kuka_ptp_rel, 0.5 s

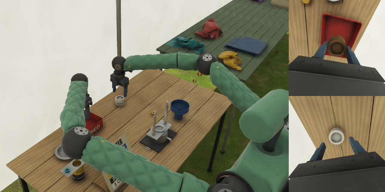R joints 102 20 -112 60 -72 81 -62, 1013 -124 94, 0 0 -100, -99 -16 0, 76. L joints 106 28 -111 71 -73 82 -41, 968 183 124, 0 0 -100, 99 16 0, 57. Torso joints 453. Base. Camera -121 862 1169, 55 -59 -59, -71 -70 4

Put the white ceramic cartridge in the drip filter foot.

R: PTP_REL {A1 -0.72, A2 -0.16, A3 -0.09, A4 -0.30, A5 -0.32, A6 -0.56, A7 -0.08}
L: PTP_REL {A1 -0.02, A2 -0.02, A3 0.00, A4 -0.05, A5 0.01, A6 0.00, A7 -0.03}
L: GRIP(47.4)
